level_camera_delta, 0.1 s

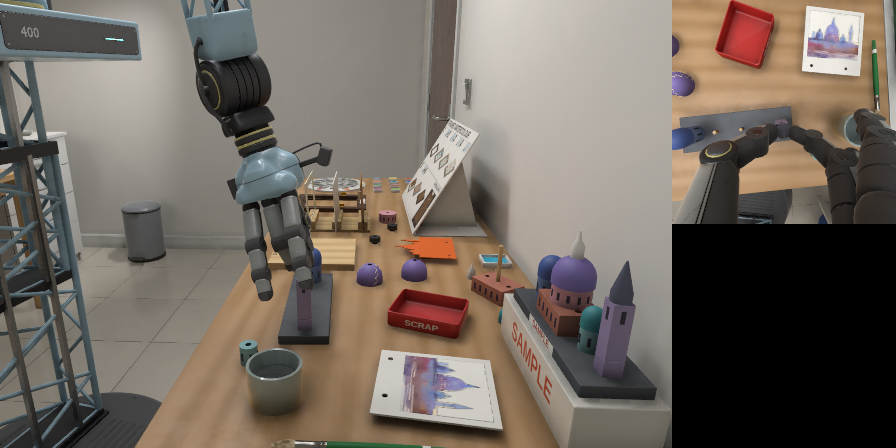R -55 276 705, 33 94 -10, -17 -4 -98, 12, tips 0 -19 175, 30 99 175, 0 16 177, -30 100 175. Base. Camera 410, 0 30 96, 100 1 0

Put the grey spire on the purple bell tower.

R500500500500500500499t500499500i500500500m500501500r500500500 B500500500
